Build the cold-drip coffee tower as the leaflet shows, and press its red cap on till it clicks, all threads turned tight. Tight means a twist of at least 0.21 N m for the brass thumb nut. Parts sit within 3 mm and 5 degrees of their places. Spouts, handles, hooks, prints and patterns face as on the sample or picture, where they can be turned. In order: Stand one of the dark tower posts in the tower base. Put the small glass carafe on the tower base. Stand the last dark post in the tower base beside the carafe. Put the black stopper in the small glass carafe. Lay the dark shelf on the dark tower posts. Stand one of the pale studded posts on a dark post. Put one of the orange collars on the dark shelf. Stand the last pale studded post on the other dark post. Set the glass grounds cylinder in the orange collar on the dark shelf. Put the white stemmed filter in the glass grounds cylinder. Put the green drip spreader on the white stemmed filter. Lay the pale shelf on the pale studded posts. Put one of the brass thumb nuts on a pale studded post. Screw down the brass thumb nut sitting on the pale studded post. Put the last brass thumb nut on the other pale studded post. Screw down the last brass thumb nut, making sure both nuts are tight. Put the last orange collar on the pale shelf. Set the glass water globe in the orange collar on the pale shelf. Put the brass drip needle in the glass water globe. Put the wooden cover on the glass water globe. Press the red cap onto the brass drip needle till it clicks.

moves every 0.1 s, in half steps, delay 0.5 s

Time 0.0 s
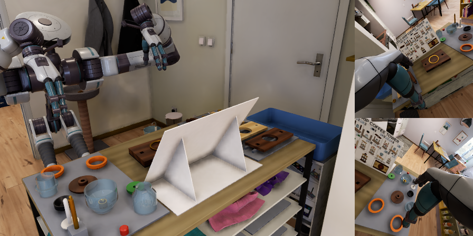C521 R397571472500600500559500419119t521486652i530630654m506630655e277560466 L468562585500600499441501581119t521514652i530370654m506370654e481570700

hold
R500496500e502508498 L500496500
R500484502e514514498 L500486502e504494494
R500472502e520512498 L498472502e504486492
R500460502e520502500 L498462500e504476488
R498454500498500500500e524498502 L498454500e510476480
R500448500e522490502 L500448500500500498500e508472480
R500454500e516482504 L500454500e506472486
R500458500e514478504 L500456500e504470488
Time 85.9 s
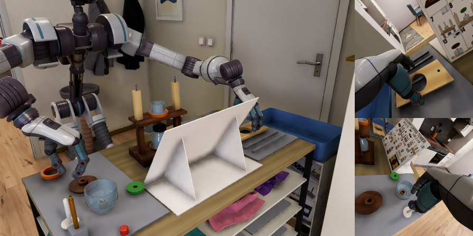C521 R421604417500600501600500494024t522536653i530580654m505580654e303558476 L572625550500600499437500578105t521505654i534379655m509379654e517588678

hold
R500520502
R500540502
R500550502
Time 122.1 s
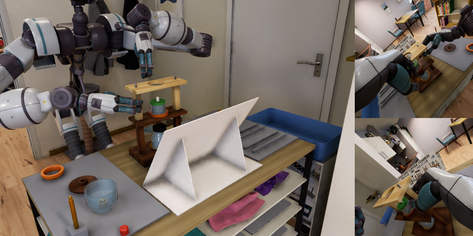C521 R458582502579526556558500419019t521539653i529578655m505579654e287589492 L459560545500600500461500592020t521464653i534422655m509424654e527548638

L540506400498488500500e480494452
L542518408498492500500e482508458
L530530436498496500500
L518532466
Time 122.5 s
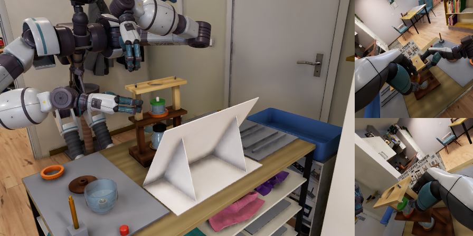C521 R458582502579526556558500419019t522539653i529578655m505579654e287589492 L451550526500600501450499587020t521464653i534422655m509424654e523527620

L508526488
hold
L500502500498500500500
L500500500
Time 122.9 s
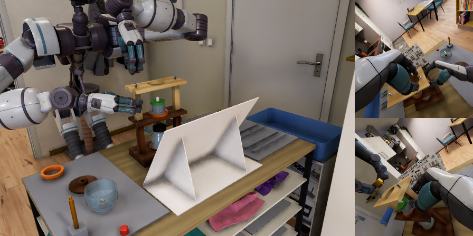C521 R458582502579526556558500419019t521539653i529578655m505579654e287589492 L458551506500600501443499582020t521464653i534422655m509424654e519526611

hold
L500504502
L500508502
L500510502
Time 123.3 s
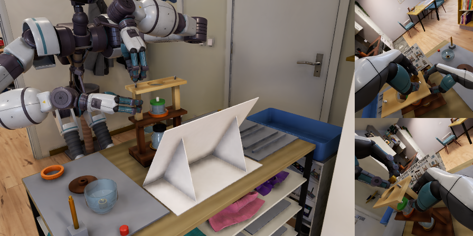C521 R458582502579526556558500419019t522539653i529578655m505579654e287589492 L459555503500600500443500582020t521464653i534422655m509424654e519529611

L498510502498500500500
L498510500
L500508500
L500508500
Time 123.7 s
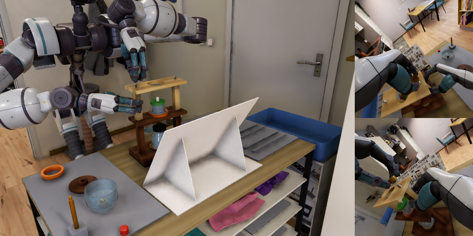C521 R458582502579526556558500419019t522539653i529578655m505579654e287589492 L459555503500600500443500582020t521464653i534422655m509424654e519529611

L498510500
L498510500
L500510500
hold
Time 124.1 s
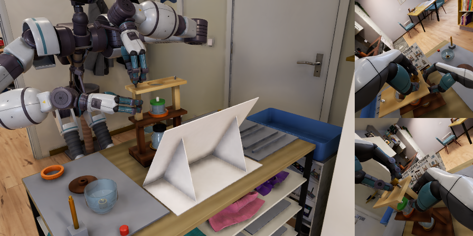C521 R458582502579526556558500419019t522539653i529578655m505579654e287589492 L459558504500600499443501582020t521464653i534422655m509424654e519530611

hold
R500502502500504500500t502521493i500484494m501494497 L500502500502536500500
R500502502500508500500t503532487i500477491m501490496 L500504500502574500500t501484496m500505499e522522552
Rt504534486i500476490m501489495 L504502500500592502500
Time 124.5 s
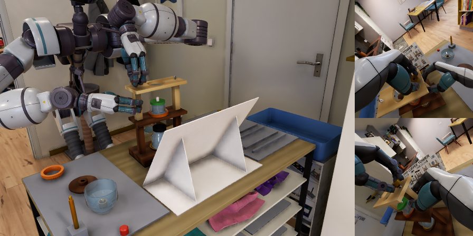C521 R458582502579526556558500419019t522539653i529578655m505579654e287589492 L459560504500600499443501582020t521464653i534422655m509424654e519532611

R502502500t504535486i500475490m500488496 L504502500498594502500t501485496
Rt504534486 L504504498500592502500t500486496i499509497m500504498e510532530
L502504496500588502500t500488497i499508498m500503499
L500502496500588502500t500489497i499507498
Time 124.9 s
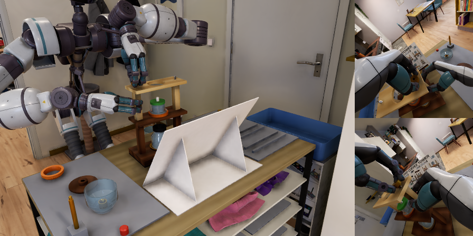C521 R458582502580526555557500418019t521539653i529578654m506579654e287592494 L459560503500600500458500591020t522464653i533422655m509425653e522534616

L502502498500588502500
L502504498500590502500
L500504498502592502500t500491498i499506498m500503499e476520442
L500502496502594500500t500496499i500503499m500501499
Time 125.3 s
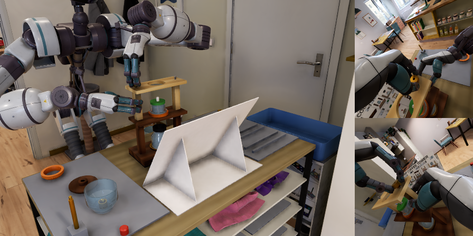C521 R458582502581526553555500417018t522540653i530577654m506578654e287593494 L459560504501600500522500598020t521464653i534422655m509424654e524540622

L500502496502588500500t500501500i500499500m500499500
L500502498502530500500
L502500502502456500500t500501500m500499500e518490536
L504498506502414498500i500499500m500499500
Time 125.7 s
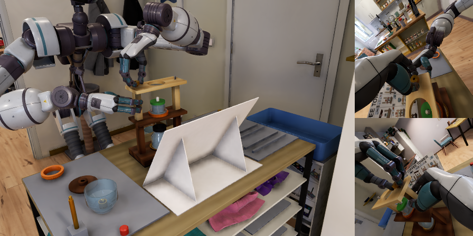C521 R458582502581526553555500417018t522540653i531577654m506578654e287593494 L459560503500600498576501565021t521464653i534422655m509424654e520546614

L502496508500404500500t500502500i500498500m500498500
L498498502498404500500t500505500i500494500m500493500
L498500498498408500500t500504500i499493500m500492500e520464548
L498500500498412500500t500502500i500496500e508482522
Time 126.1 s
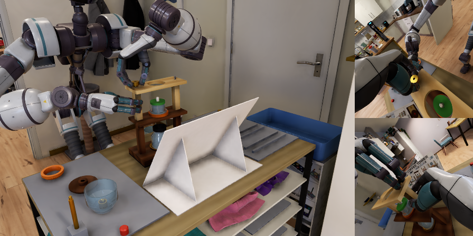C521 R458582502581526553555500417018t522540653i531577654m506578654e287593494 L459561502500600499594500533024t521466653i534421655m509423654e518547609

L500498502498410500500t500499500i500500499m500499500e494528490
L498500500498406500500t500497500i500504500m500503500e488530470
L498502498498402498500t500495500i500505500m500505500
L498498498500400496500
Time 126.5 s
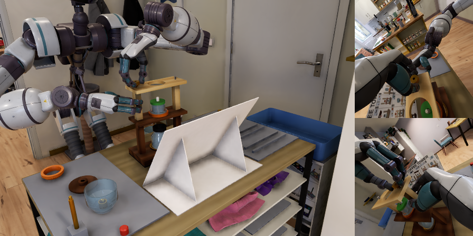C521 R458582502581526553555500417018t522540653i531577654m505578654e287593494 L459560504501600500552499585032t521469653i534416655m509417654e523541621

L496496500500400498500t500496500i500505500m500505500
L498498498500422498500t500501500i500504500m500504500
L500502498500494496500t501496499i499502499m500502499
L502502500500564496500t502481494i499507497m500507496e522510548
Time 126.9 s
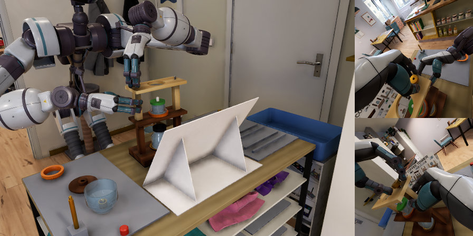C521 R458582502581526553555500417018t522540653i531577654m505578654e287593494 L459560504499600500489500599032t521468653i534416655m509416654e522543617

L506502504500596500500t503468489i498513495m499512494
L506500504500600502500t503467487i498515495m499513494
L502498498500598502500t503468488i498517495m499514495e518518548
L500498496498594502500t503468488e510508530
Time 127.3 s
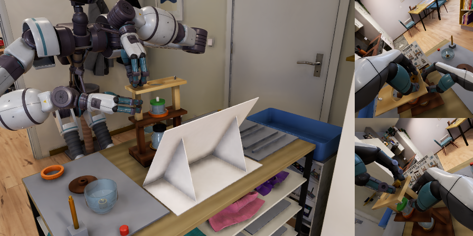C521 R458582502581526553555500417018t522540653i531577654m505578654e287593494 L459560504498600499437500578025t521466653i534421655m509420654e518540607

L500498496498592502500m500514494
L504500498500592502500t502471490i497515495m500512495
L504500498500594502500t501476492i497512496m500510496
L502500496502596502500t501481494i497510497m500508497
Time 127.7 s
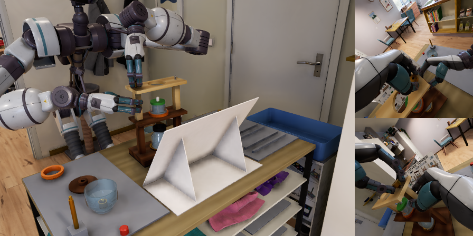C521 R458582502581526553555500417018t522540653i531577654m505578654e287593494 L459561504501600500497500600019t522461652i534421654m508422653e523545619

L500500496502598502500t500491498i499505499m500504499
L498500496502598500500t500499500i501500500m500501500e462500420
L498498498502544500500t500500499i501500500m500499500
L500498500502466500500i500499500
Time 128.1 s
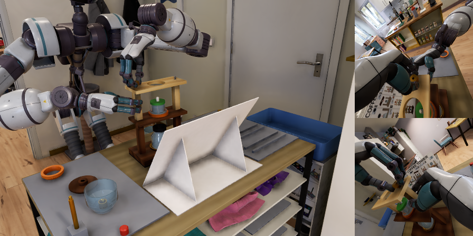C521 R458582502581526553555500416018t522540653i531577654m505578654e287593494 L459561504501600499559500581019t522462652i535422654m509422653e521549617

L502498504500416500500t500500499m500499500
L502498506500404500500t500501500i500498500m500498500e534480572
L500498502498404500500t500504500i500495499m500495499
L498498498498406500500t500505501m500495500
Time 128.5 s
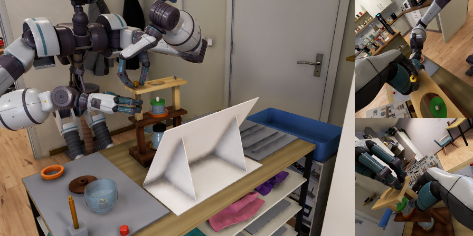C521 R458582502581526553555500417018t522540653i531577654m505578654e287593494 L459561503500600499596500527022t522464653i535421655m509422654e516550605

L496500500498408500500i499497500e504512514
L498500502498406500500t500502501e490540484
L500502500498402498500t500497501i499501501m500501501
L498498498498400498500t500494500i500504500m500504500
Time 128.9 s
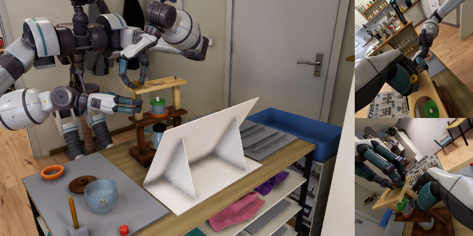C521 R458582502581526553555500417018t522540653i531577654m505578654e287593494 L460560504501600501567499574026t522465652i535419655m509420654e522547618

L498496498500400498500t500494500i500505500
Ri498474490m501488495 L496498498500400498500t500495500i500505500m500505500
L498500498500428496500t500498499i499500500m501500500e476468446
L500502498500502496500t501488497i499504499m500504499
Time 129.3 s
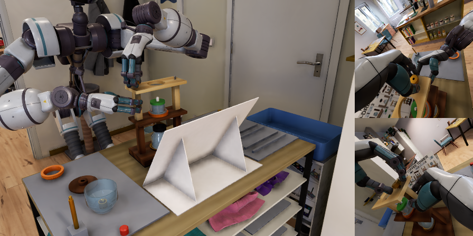C521 R458582502581526553555500417018t522540653i531577654m505578654e287593494 L459561504499600500505500600034t521470653i534415654m509415654e521550617

L504502502502568498500t503477493i499509497m500509496e526502554
L506504504502598500500t504468488i498515495m499515494
L506500502500602502500t502470488m499514494
L502500498498598502500t502470489i498515495m499515494
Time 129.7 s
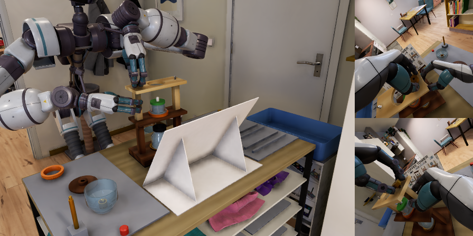C521 R458582502581526553555500417018t522540653i530577654m506578654e287593494 L459560504498600500446499584025t521465654i534419655m509420654e518546608

R498502500502500500500 L500500496498594502500t501472489e506524524
L502500496500592502500t501473490i498514496m500514495
L502500496500592502500t500476492i498512497m500512496
L502500496500596502500t500478493i498511497m500511496
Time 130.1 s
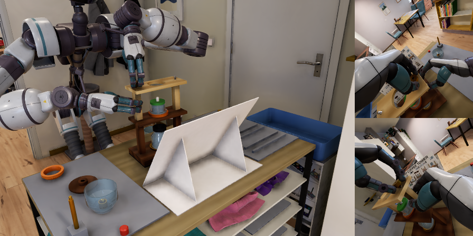C521 R458582502581526553555499417018t521540653i528577654m506578654e287593494 L459561504501600501472500596020t523461653i534421654m509421654e520546614

L500500496502600502500t500483495i499509498m499509497
R500502500 L500500496502602502500t500493498i500503499m500503499
L500500496502594502500t500499500i500499500m500500499
L498500498502530500500t500500499m500499500e488494474
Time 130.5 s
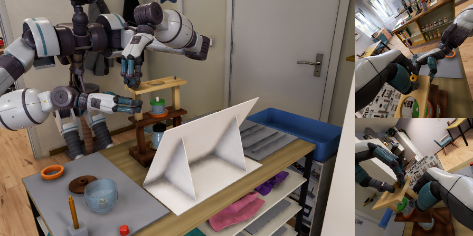C521 R458582502581526553555500416018t521540653i528577654m506578654e287593494 L459561504501600500539500592019t523461653i534421654m509421654e522551619

L498498500502454500500i500499500m500499500
L502498504500410500500t500500499i500499500m500499500
L502498506498400500500t500501500i500497500m500497500
L498498502498402500500t500505501i499495500m500496500
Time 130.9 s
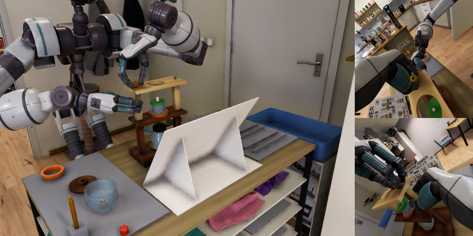C521 R458582502581526553555500416018t521540653i528577654m506578654e287593494 L459561503500600499593500537021t523462653i534421654m509421654e514555604

L496500498498406500500t500506501i499495500e514496534
L496500498498406500500t499505500i500498500e494534498
L498502500498402500500t499499500i500501500e486534478
L498502500498398500500t499494500i500505500m500504500
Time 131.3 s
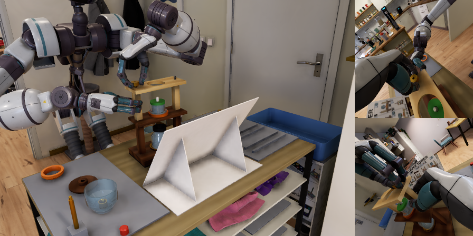C521 R458582502581526553555500417018t521540653i528577654m506578654e287593494 L459561503501600500576499565025t522464652i534418655m509419654e519553614

Rt503534486 L498496500498398498500t500495500i500505500
L498498500500400496500t500496500i500505500m500504500
L496500498500402496500t500499500i500502500m500501500e466468426
L496500498500426498500t501488497i499505498m500505498e474464444
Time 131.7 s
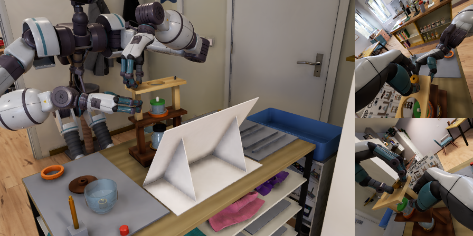C521 R458582502581526553555500417018t521540653i528577654m506578654e287593494 L459561504500600500517500598035t522469653i534414655m509415654e520556616

L500498498500464498500t503474491i499511496m500511495
Lt504466486i498516494m499516493
Lt504467487i498515495
Li497516495m499516493
